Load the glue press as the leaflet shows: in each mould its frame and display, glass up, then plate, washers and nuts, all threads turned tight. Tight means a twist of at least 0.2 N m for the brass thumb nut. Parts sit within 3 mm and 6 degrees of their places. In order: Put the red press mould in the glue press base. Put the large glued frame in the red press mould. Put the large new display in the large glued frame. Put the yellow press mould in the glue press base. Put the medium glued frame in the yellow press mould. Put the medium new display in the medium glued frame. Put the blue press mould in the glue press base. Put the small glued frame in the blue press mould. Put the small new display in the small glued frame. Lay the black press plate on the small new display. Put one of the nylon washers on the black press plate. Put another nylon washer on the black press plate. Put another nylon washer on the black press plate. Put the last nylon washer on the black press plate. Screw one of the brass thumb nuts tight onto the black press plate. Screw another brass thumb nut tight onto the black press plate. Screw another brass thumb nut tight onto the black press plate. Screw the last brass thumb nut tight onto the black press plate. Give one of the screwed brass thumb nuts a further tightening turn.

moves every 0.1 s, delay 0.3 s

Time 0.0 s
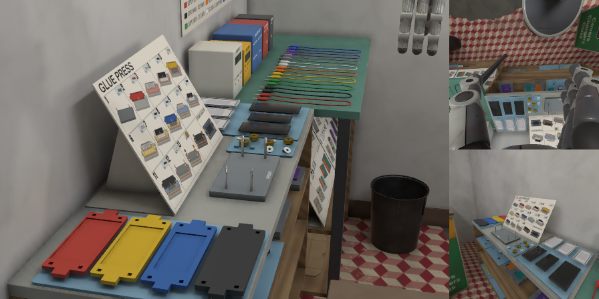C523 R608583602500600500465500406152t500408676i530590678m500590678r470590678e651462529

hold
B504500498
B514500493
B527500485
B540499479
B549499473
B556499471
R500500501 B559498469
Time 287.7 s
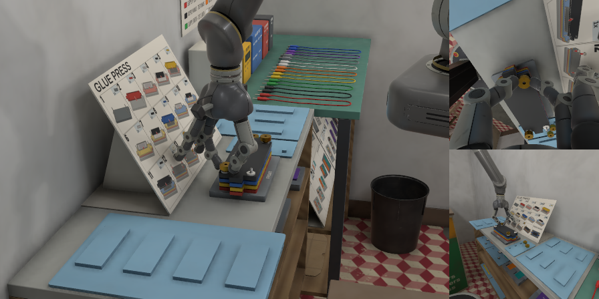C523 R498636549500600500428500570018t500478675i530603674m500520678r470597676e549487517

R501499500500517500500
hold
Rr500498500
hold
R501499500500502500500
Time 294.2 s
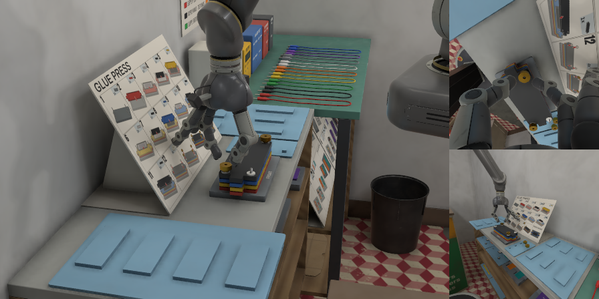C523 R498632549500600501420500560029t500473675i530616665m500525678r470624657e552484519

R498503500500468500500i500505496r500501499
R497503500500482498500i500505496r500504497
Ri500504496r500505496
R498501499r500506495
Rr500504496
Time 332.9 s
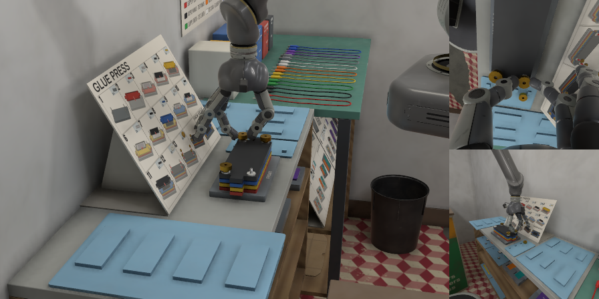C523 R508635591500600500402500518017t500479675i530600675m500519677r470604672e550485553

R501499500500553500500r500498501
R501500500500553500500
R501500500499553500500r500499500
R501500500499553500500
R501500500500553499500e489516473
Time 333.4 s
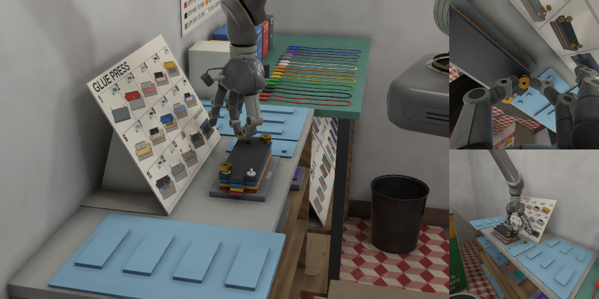C523 R508635591500600500466500594017t500478675i530599675m500519678r470599675e544488541

R501500500500552499500r500497501
R501500500500552500500
R501500500500553500500
R501500499500553500500e490522474
R501500499500553500500
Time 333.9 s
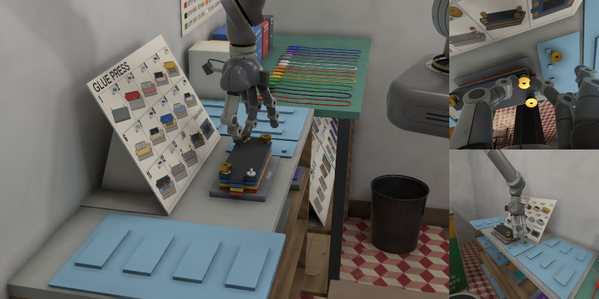C523 R508635591500600500564500577017t500478675i530599675m500519677r470596676e538496528

R500500499500553500500
R500500499500553500500
R500500499500552500500
R500500500500552500500
R500500500500553500500
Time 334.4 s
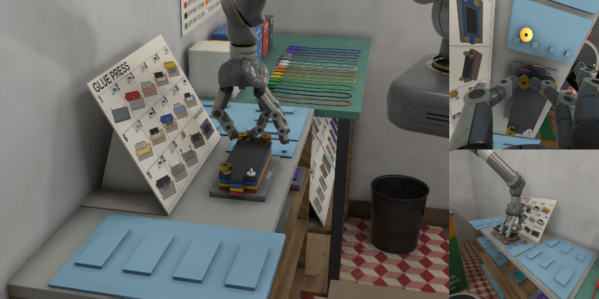C523 R508635591500600500599500484017t500478675i530599675m500519677r470595676e532509514

R500500499500553500500e494529483
R500500499500551500500
R500500500500542500500
R500500500500531500500
R500500500500517501500
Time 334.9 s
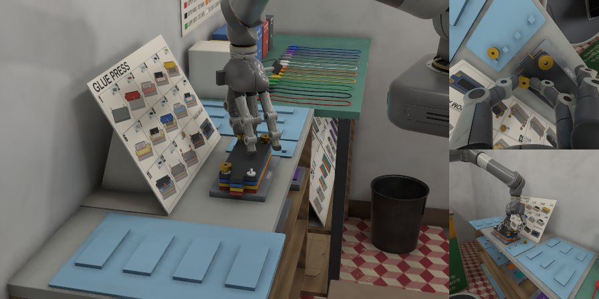C523 R508635591500600500537500407017t500478675i530599675m500519677r470595676e529523504

hold
R500499500500500500500
hold
Rt500515494m500477490
Rt500505498m500492497
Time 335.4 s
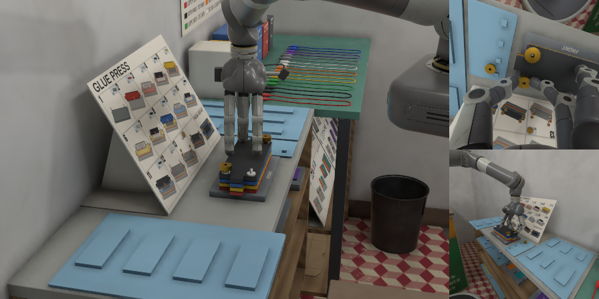C523 R508635591499600500498500400017t500478675i530599675m500519677r470595676e527531501

R499499500500498500500t500499500m500501500
R500499500500487500500t500498500m500502500
R500500500500474500500t500497500m500503500
R500499500500461500500t500497500
R500498500500451500500m500502500
R500497500500447500500
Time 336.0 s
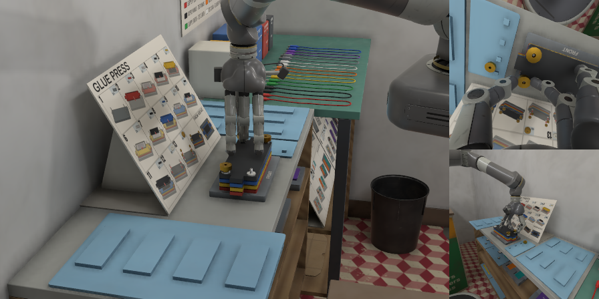C523 R508635591500600500507500400022t500476676i530599675m500521678r470595676e528529501

R501497500500447500500i500508495m500501500r500510495e507474514
R500496500500447500500i500514491m500501500r500517491
R500495500501447500500t500499500i500519487m500501500r500517490
R500495500500447500500i500516489m500501500r500516489
R501495500500447500500i500512491r500514490
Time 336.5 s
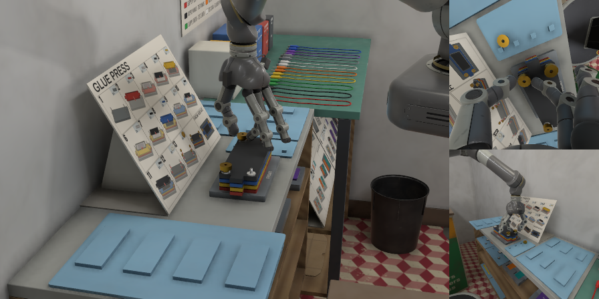C523 R508634591500600500583500445027t500473676i530600674m500524678r470597675e531515509

R500495500500447500500r500510492
R500495500500447500500i500503497r500506495
R500495500500447500500e512479522
R501496500500447500500i500502498e512481521
R501497500500447500500i500504496e513482523
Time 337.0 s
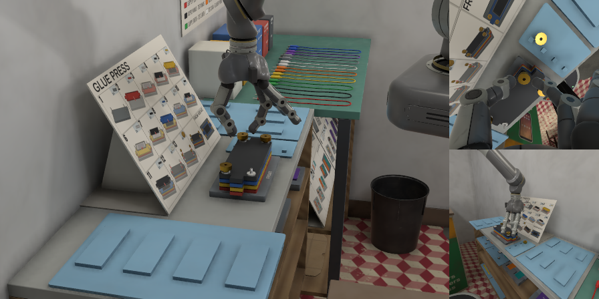C523 R508632591500600500589500545029t500473676i530623659m500525678r470622660e537500520

R500497500500447500500
R500497501500447500500
R500498501500448500500
R500500500500447500500i500503497
R500501500500447500500e509493520
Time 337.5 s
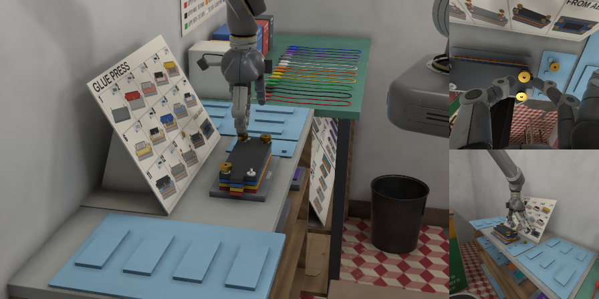C523 R508630591500600500506500600029t500472676i530622659m500525678r470624657e544489533

R501501500500448500500
R500502500500447500500i500503497
R500503500500447500500
R500503500500448500500
R500504500500447500500
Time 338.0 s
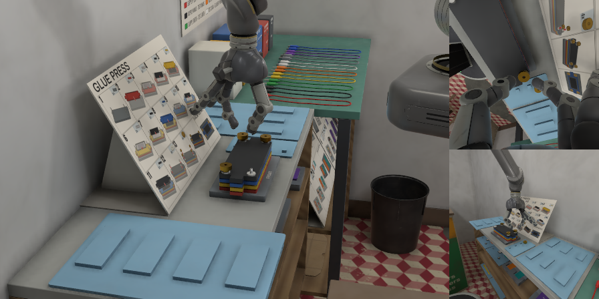C523 R508630591500600500417499555029t500472676i530621660m500525678r470624657e550483546

R501505500500447500500i500503497e504500518
R500504501500448500500
R500505500500447500500
R500505500500447500500i500503497
R501504500500447500500
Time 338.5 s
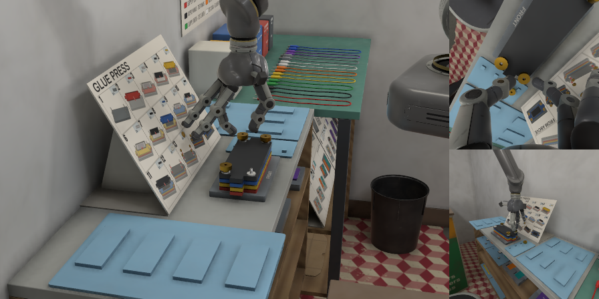C523 R508632591499600500411499455029t500472676i530620661m500525678r470624657e554482557

R500503500500447500500i500503497
R500503500500448500500i500503497
R500503501500448500500i500503497e505502515
R500502500500449500500i500503497
R500501499500457500500i500504496
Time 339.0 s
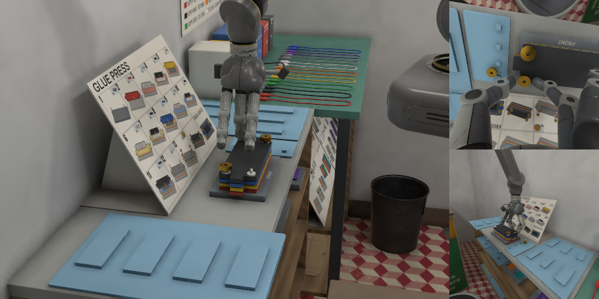C523 R508634591500600500494500400029t500472676i530618663m500525678r470624657e558482569

R500500500500469500500
R500500500500484500500i500506495
hold
R500500500500500501500
Ri500505496
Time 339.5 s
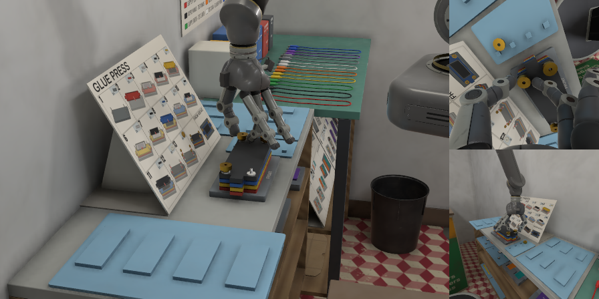C523 R508635591500600500572500431029t500472676i530615665m500525678r470624657e561484576

Ri500505496
Rt500504500i500506494m500496500
R501500500500501499500t500505500m500495500
R501500500500502499500
R500501500500503500500t500505500m500495500
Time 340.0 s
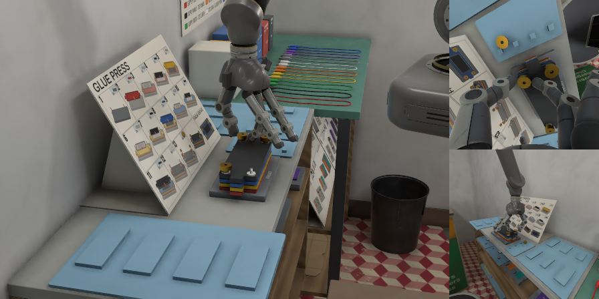C523 R508635591499600500575501434029t500472676i530620661m500525678r470624657e561484577

R500501500500505500500t500503499i500505496m500494498
R500500500500514500500t500511496i500502498m500483493r500495504
R500500500500526500500t500518492i500498502m500472487r500493506
R500500500500539500500t500520492i500493505m500470486r500492506
R500500500500548500500t500520492i500493505m500470486r500492506
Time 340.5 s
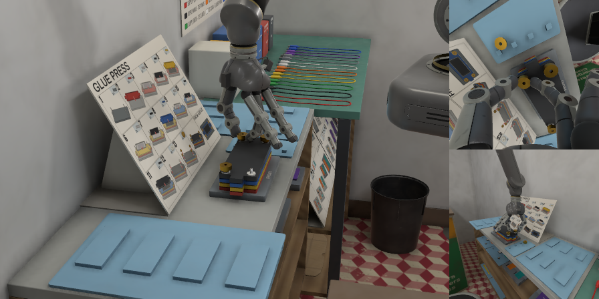C523 R508635591500600500572500430020t500477676i530620661m500521678r470624657e561484576

R500499500500552500500i500493505r500492506
R500499500500553500500i500492505r500492505
R500500500500553500500i500492505r500492505
R500499500500553500500i500493504r500492505
R500499501500552500500i500493504r500492505
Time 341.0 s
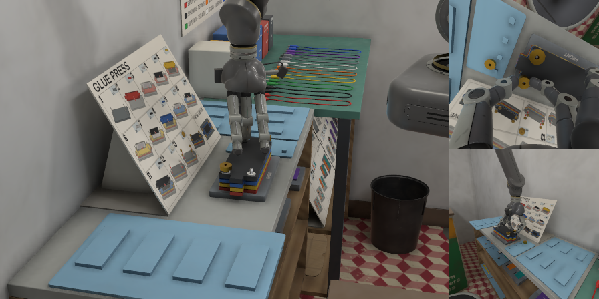C523 R508636591500600500502500400017t500479675i530612667m500519677r470613666e557483570

R500500501501552500500i500494503r500492505
R500499501501552500500i500495503r500493504e490502478
R500499501500553500500
R500500501500553500500i500497501m500469486r500498501
R501500501500552500500
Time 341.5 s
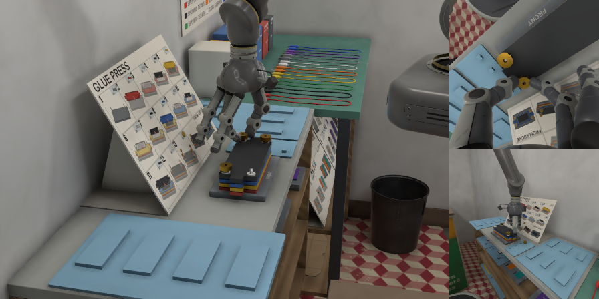C523 R508636591500600500415500447017t500479675i530601674m500520677r470601674e553483561

R501499501500552500500e490506478
R501500501500553500500i500498501r500499500
R501500501500553500500
R501499501500552500500
R501500501500552499500r500498500
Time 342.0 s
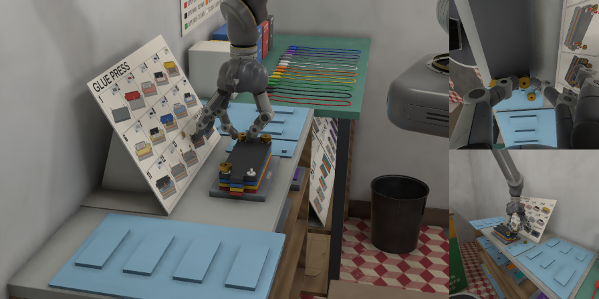C523 R508636591499600500411500546017t500479675i530597675m500519677r470597676e548486549

R501500500500551499500e489512476
R502500500500542500500
R502500500500531500500
R501500500500517500500e496505491
hold
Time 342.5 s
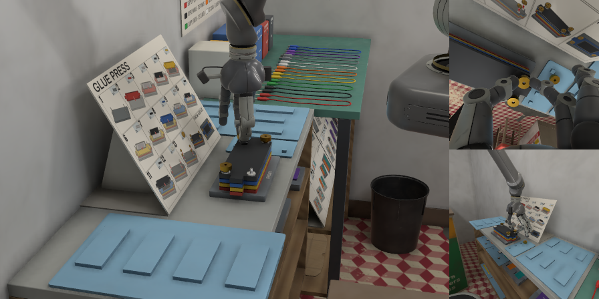C523 R508636591500600500494500600017t500478675i530595676m500519677r470594676e542491537

hold
hold
hold
R501499500499512500500
R501499500499527500500
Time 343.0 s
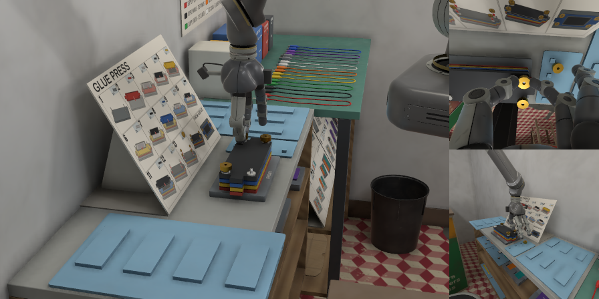C523 R508636591500600500523500597017t500478675i530595677m500519677r470594676e540493533

R501500500500540500500
R501500500500547500500e490517475
R501500499500542500500
R501500499500532500500
R501500499500517500500
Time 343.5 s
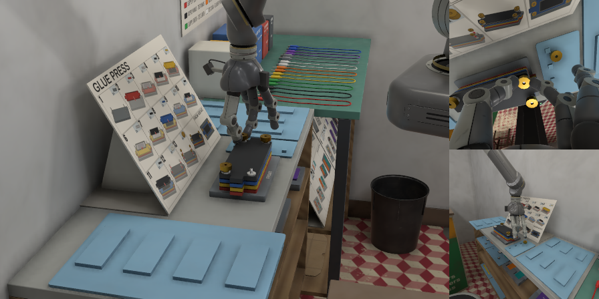C523 R508636591500600500565500576017t500478675i530595677m500519677r470594676e538496528

R501499499500505500500
hold
hold
R501500499499512500500
R501500499499527500500
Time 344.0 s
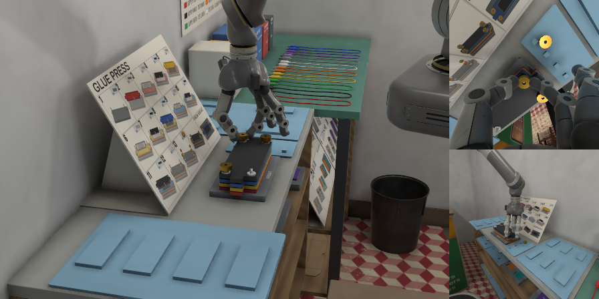C523 R508636591500600500590500544017t500478675i530595677m500519677r470594676e535502521

R501499499500539500500
R501500499500546500500
R501500499500542500500
R500500499500532500500
R500500499500517500500
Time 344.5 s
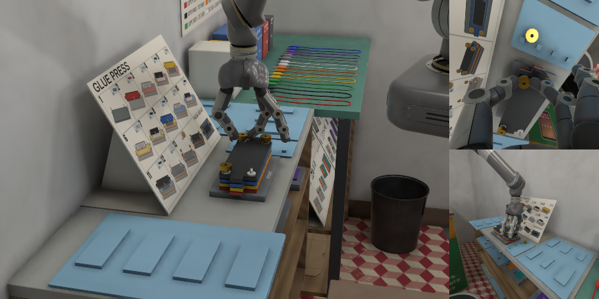C523 R508636591500600500600500499017t500478675i530595677m500519677r470594676e533506517

hold
hold
R500499500499513500500
R500499499499527500500
R500500499500539500500e495522484
